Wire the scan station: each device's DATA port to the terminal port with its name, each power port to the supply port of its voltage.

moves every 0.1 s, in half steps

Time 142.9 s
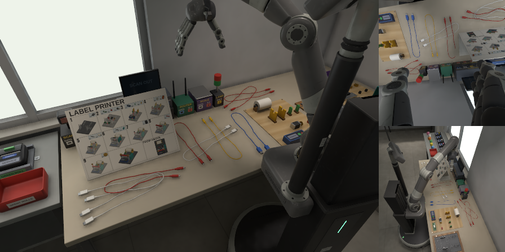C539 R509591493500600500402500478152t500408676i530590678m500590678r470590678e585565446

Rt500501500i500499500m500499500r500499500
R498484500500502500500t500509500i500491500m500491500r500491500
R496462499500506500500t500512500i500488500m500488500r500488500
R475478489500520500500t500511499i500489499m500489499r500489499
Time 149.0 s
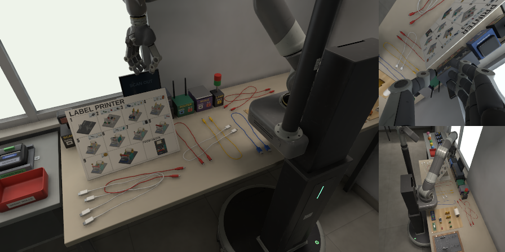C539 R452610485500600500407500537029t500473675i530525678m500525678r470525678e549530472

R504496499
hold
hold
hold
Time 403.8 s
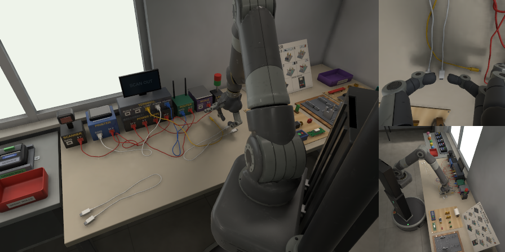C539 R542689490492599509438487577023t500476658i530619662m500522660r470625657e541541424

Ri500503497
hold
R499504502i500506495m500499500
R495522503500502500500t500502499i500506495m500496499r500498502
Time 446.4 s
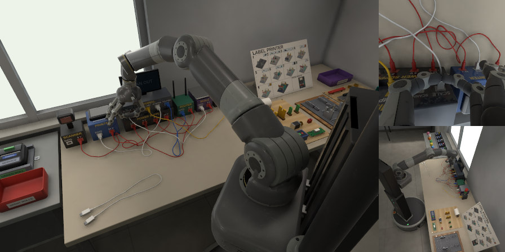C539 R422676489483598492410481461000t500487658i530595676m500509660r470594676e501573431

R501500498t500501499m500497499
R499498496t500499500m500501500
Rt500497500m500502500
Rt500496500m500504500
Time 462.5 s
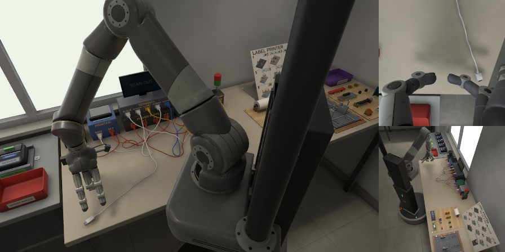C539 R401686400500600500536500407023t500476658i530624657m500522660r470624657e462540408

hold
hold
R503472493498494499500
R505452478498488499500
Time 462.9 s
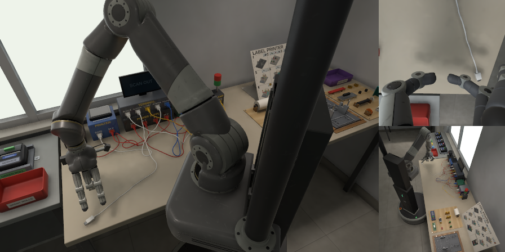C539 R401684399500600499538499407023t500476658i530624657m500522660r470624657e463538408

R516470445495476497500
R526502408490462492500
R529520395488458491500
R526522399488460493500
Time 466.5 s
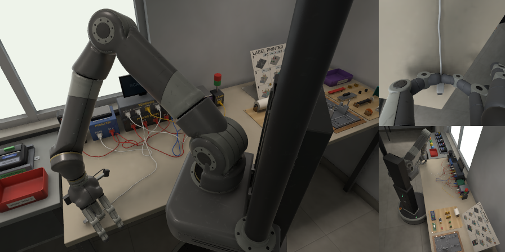C539 R410699373510599491571486431000t500487658i530613666m500507660r470613666e451549408

R478444546500530500500i500492505r500492505
R466454567500550500500i500492505m500492496r500492505
R457464582500562502500t500505497i500492505m500491495r500492505
R455472589502564501500i500492505r500492504
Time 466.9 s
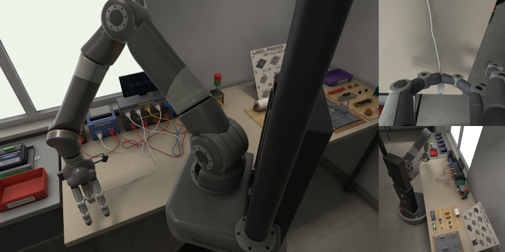C539 R403688386506599488544487411000t500487658i530603672m500507660r470604672e460543412

R455478591502568500500i500494503
R453484589502570500500r500496502
R453488589502570501500r500496502
R453488589504568501500i500498500
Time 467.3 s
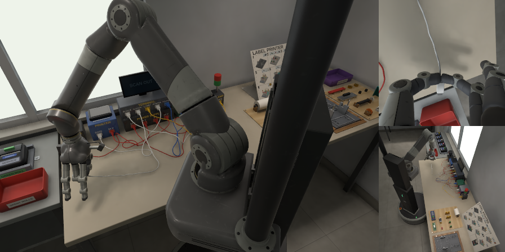C539 R393684406499599488492488401000t500487658i530597675m500507660r470597675e462544415

R453486589504568499500
R451486589502568500500i500498501
R453486589502566500500
R453484589504564499500
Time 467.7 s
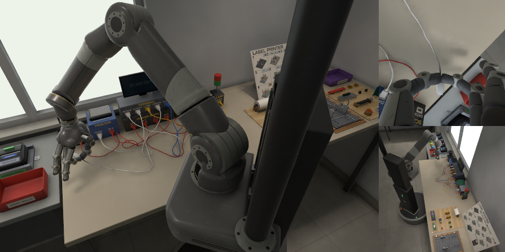C539 R382681427495599491443490418000t500487658i530595676m500507660r470595676e459548416

R451484588504564499500
R452488583502564500500
R454504566502552500500
R458522547502536501500
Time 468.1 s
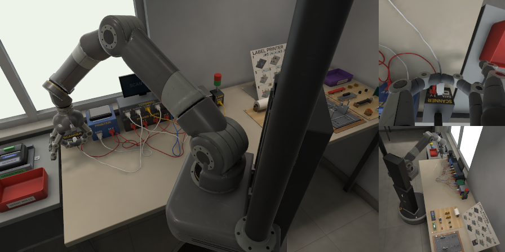C539 R372679445493600495412492453000t500487658i530595676m500507660r470595676e452556416

R463536525502516501500
R468540514
R473542506
R476544502
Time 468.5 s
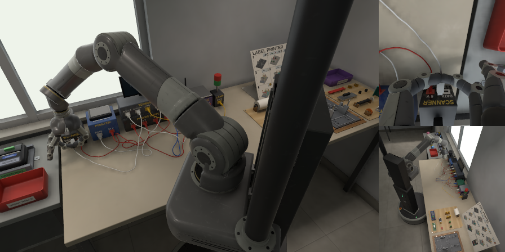C539 R364687449493600496409492459000t500487658i530595676m500507660r470595676e446567418

R476546502
R478542501
R485526499
hold
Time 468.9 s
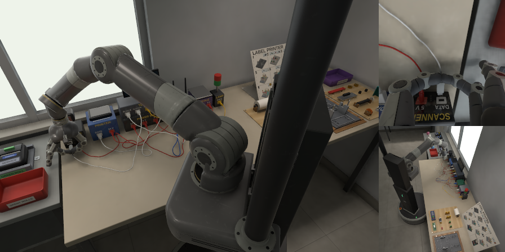C539 R360696449493600496409492459000t500487658i530595676m500507660r470595676e441575418

hold
hold
hold
R497496503500502502500
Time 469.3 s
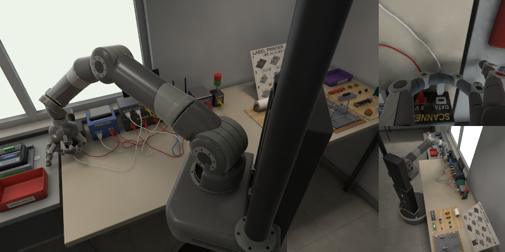C539 R359696449492600497409492459000t500487658i530595676m500507660r470595676e442575418

R496494507499502502500
R496494509499500504500
R496496507499500504500
R493496506497500505500
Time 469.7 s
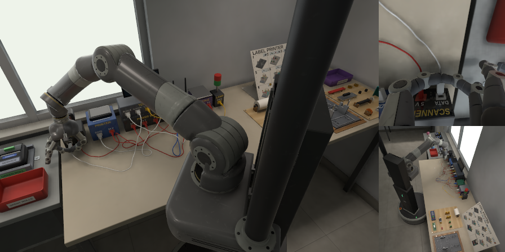C539 R358695451489599496409489460000t500487658i530595676m500507660r470595676e442575419

R494496508
R496502509
R497506507
R497506505
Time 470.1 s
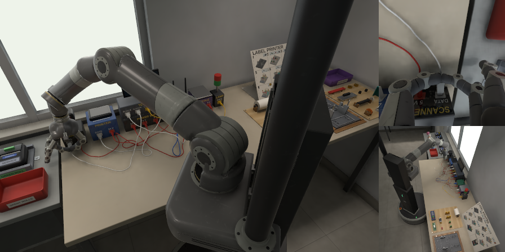C539 R357695452489599495409488460000t500487658i530595676m500507660r470595676e443577420

R497504505
R497502507
R498498509
R497492507500500502500
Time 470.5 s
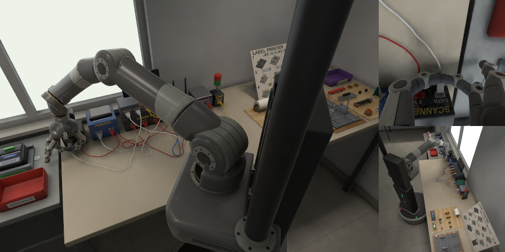C539 R357695453489599495409488460000t500487658i530595676m500507660r470595676e442578420

R497490507
R497488507502500501500
R498488509
R496490511502500501500
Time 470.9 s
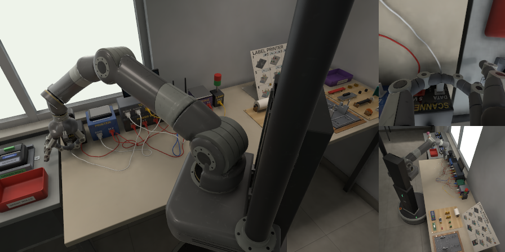C539 R356694453488599496409487459000t500487658i530595676m500507660r470595676e443577420

R495492515
R494494518
R494494520
R495494524
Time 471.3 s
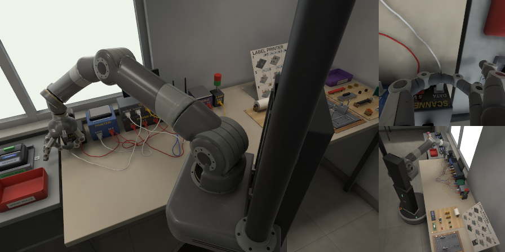C539 R356693454488599495410487459000t500487658i530595676m500507660r470595676e442578420

R494494526
R492496529
R492496529
hold
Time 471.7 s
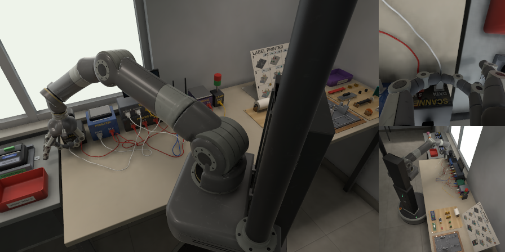C539 R355693455488599495409487460000t500486659i530595676m500507660r470595676e442579421

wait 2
R495498522
R498498519
R499498515
R501498512
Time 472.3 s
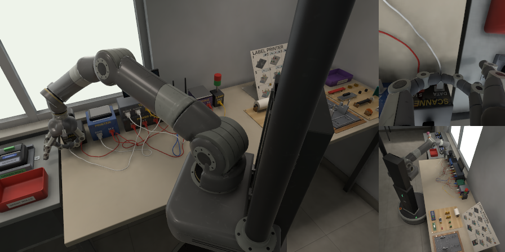C539 R355693455488599496409487460000t500486659i530595676m500507660r470595676e442578420

R502498508
R501500506
R500498508
R498498511
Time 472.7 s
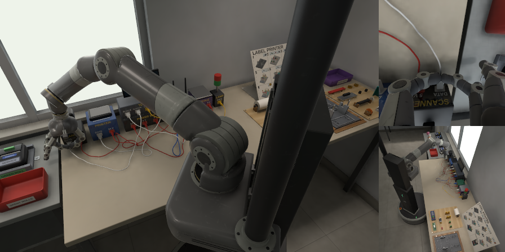C539 R356693455488599496409487460000t500486659i530595676m500508660r470595676e442577420

R495496514
R494496520
R493496522
R492496527
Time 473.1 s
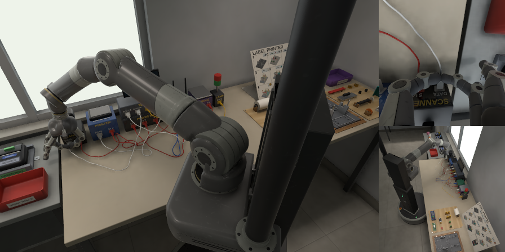C539 R355693455488599495409487460000t500486659i530595676m500507660r470595676e442579421

R492496529
R491494531
hold
hold
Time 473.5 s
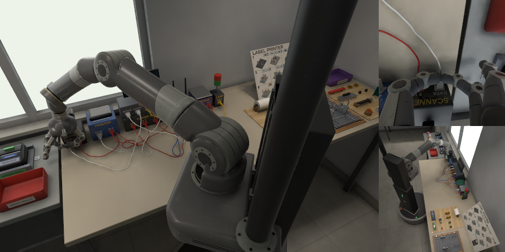C539 R355693455488599495409487460000t500485659i530595676m500507660r470595676e442579421

hold
R493496524
R495496522
R496496517
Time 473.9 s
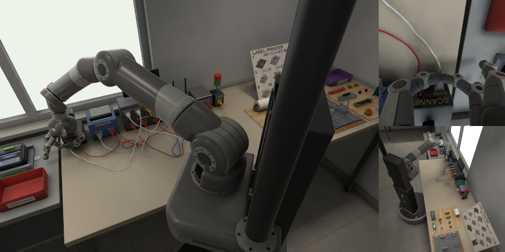C539 R355693455488599496409487460000t500485659i530595676m500507660r470595676e442579420

R497498513
R498498511
R500498508
R500498508
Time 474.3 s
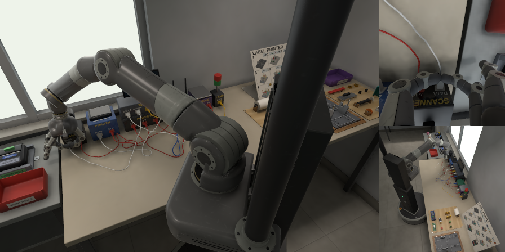C539 R355693455488599496409487460000t500486659i530595676m500507660r470595676e442578420

hold
R496496511
R495496515
R494496520
R493496522
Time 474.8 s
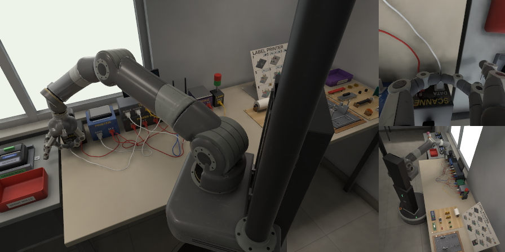C539 R355693455488599496409487460000t500485659i530595676m500507660r470595676e442579421

R491494525
R490494529
R489494533
R488492536
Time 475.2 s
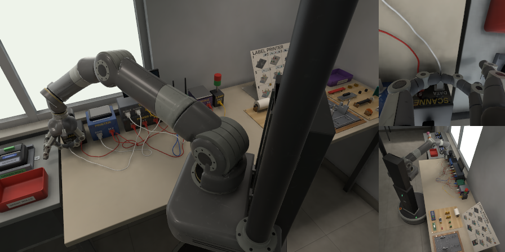C539 R355693455488599495409487460000t500485659i530595676m500507660r470595676e442580421

hold
R488492538
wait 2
R491494533
R492494527
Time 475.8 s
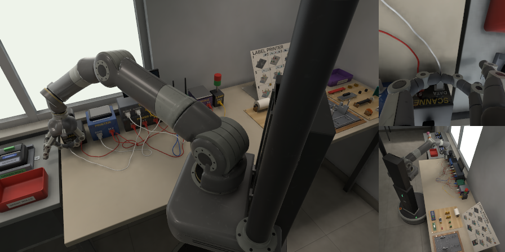C539 R355693455488599496409487461000t500485659i530595676m500507660r470595676e442579421

R493496524
R496496519
R498496517
R499498513
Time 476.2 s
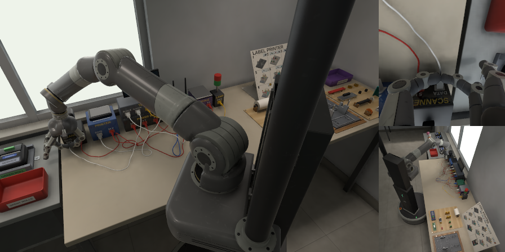C539 R355693455488599496409487460000t500485659i530595676m500507660r470595676e442578420

R500498508
R501498506
R497498507
R496496511
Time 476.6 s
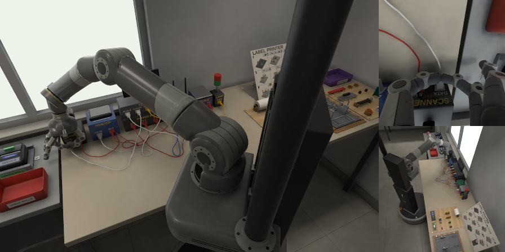C539 R355693455488599496409487460000t500485659i530595676m500507660r470595676e442578420

R493496516
R492494520
R492494527
R490494529
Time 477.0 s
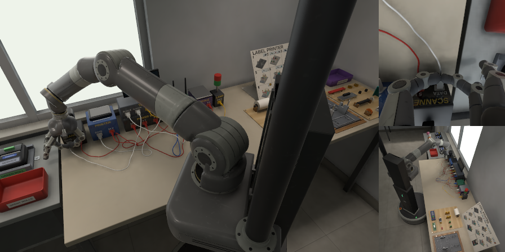C539 R355693456488599496409487460000t500485659i530595676m500507660r470595676e442579421

R489492533
R488492536
R485490541
R486490544
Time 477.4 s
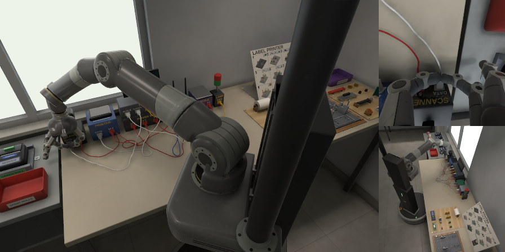C539 R355693456488599495409487461000t500485659i530595676m500507660r470595676e442580421

R486490546
hold
hold
hold
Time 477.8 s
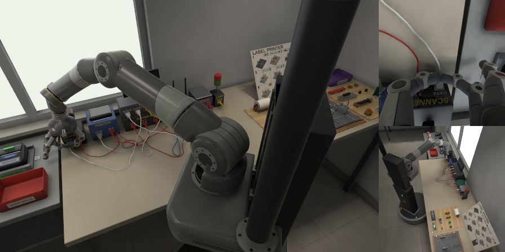C539 R355693456488599496409487461000t500484659i530595676m500507660r470595676e442580420

R495494522
R502496501
R501498496t500505496i500508496m500496496r500507496
Rt500500498i500517491m500504498r500517491
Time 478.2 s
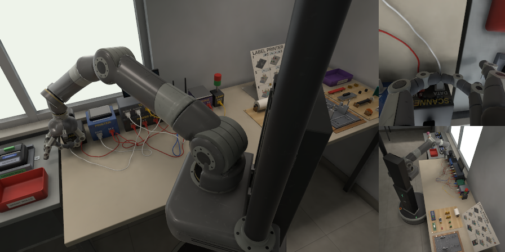C539 R355693456487599497409487460000t500485659i530596676m500507660r470596676e442577420

R500496498t500496499i500528482m500509500r500528482
R498496499t500495499m500510500
Rt500495500i500513489m500507501r500514489
Rt500498500
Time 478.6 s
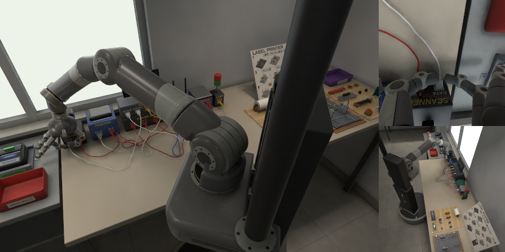C539 R355693455487599496409487460012t500481658i530621660m500516660r470623659e442578420

Ri500504496r500502498
R501494498t500497500i500503497m500504500
R506474490t500492500i500503497m500509500
R514448482500502500500m500508500r500503497
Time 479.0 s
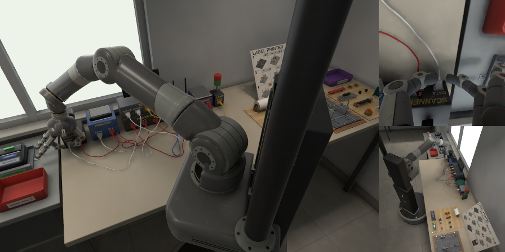C539 R355691454487599496410487459019t500478658i530620661m500520660r470622659e443575419

R529428475501506498500i500503497r500503497
R540420470501510496500i500503497e535416482
R550416466499512496500i500506494
R558412466499512494500
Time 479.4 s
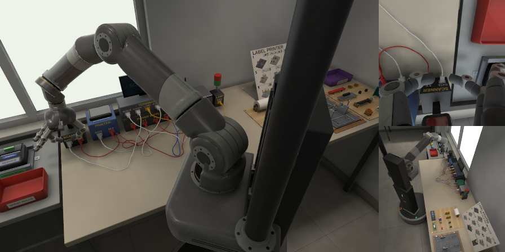C539 R364674448488599498407488466029t500473657i530618663m500525660r470622659e451556415

R561410463499512494500
R561410463499512494500
R562412465501512494500
R560412466500514492500
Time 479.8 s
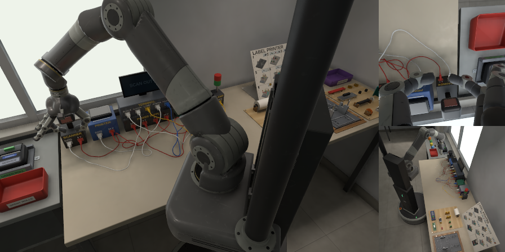C539 R377654440491600499404491474030t500472658i530619662m500526660r470622659e463537406

R559412464498514492500
R560412466499514494500
R562410465499514494500
R562410465499512494500
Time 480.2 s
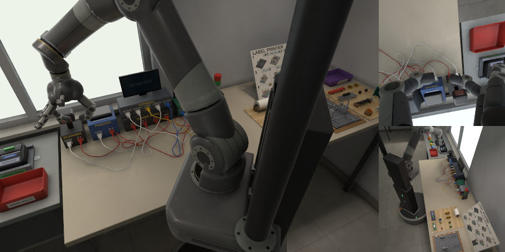C539 R390634432494600500401494485030t500472658i530619662m500526660r470622659e476524394

R560412466498512492500
R560412466498514492500
R560412466501514494500
R556418466501512494500
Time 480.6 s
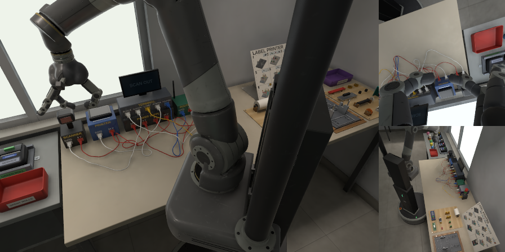C539 R404615424498600501400498495030t500472658i530619662m500526660r470622659e490515382

R532448480499508494500
R509484496
R499502502
hold
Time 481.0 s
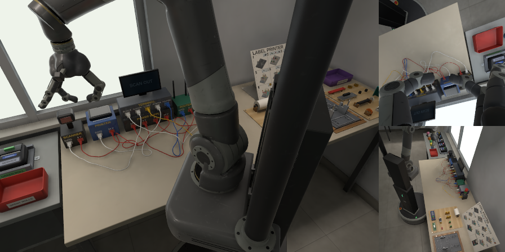C539 R408609422500600500400500498030t500472658i530619662m500526660r470622659e494513379

Rt500500501i500505496
Rt500493508i500501500m500508507r500499501
Rt500475518i500491507m500527518r500488509
Rt500452520i500481513m500550519r500481513
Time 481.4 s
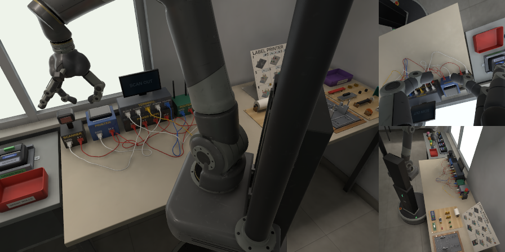C539 R408609421500600500400500498046t500465666i530618663m500535669r470619662e493514379

Rt500447511i500476514m500555509r500474515
Rt500461503i500481510m500538501r500479511
Rt500476497i500487506
Rt500488497m500506499
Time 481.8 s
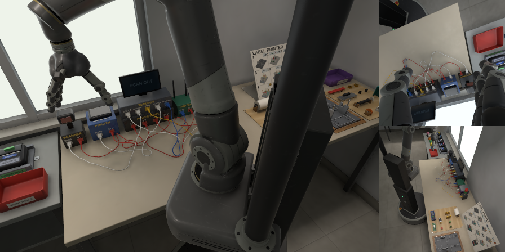C539 R408609421500600500400500498152t500413678i530594677m500589679r470593677e493514379

hold
hold
Ri500499500r500499500 B496500501
B490500503
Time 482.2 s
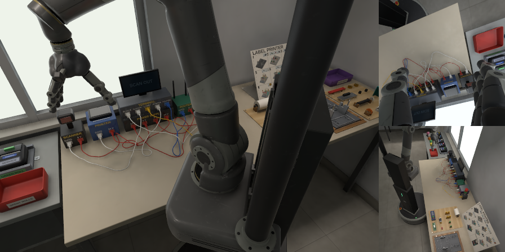C539 R408609421500600500400500498152t500407676i530591678m500591678r470591678e494514379

B483500504
B476500505
B468500506
B462500507
